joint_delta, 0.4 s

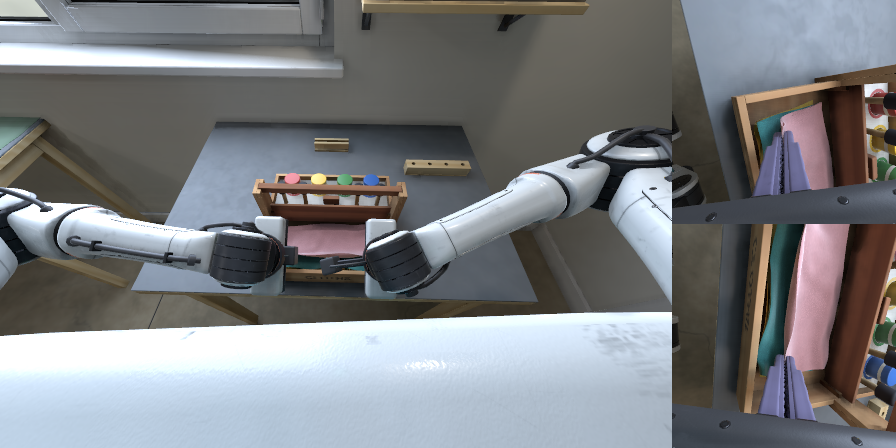R joints 77 27 -108 133 -138 92 26, 351 -87 54, 43 -3 -90, 90 -6 43, 2. L joints 68 36 -99 135 37 -91 7, 363 102 54, 43 -2 -90, 90 -6 43, 2. Torso joints 347. Base. Head -2 58. Camera 139 -2 541, 53 -2 -85, -3 -100 0

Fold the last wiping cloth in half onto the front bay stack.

R506523542464614450432501 L512504541458630524448501 B500500500
